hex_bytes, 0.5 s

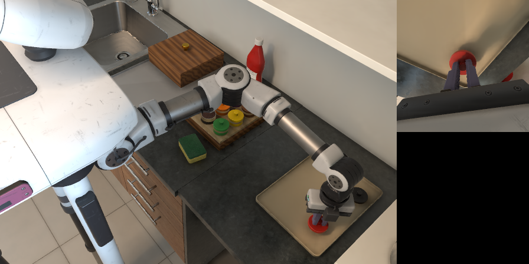R 348 903 475, 0 100 0, 99 0 -11, 14. Base. Camera 951, 1 75 67, 100 -1 0

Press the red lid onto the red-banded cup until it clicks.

CC9535684800800800FF1800800800
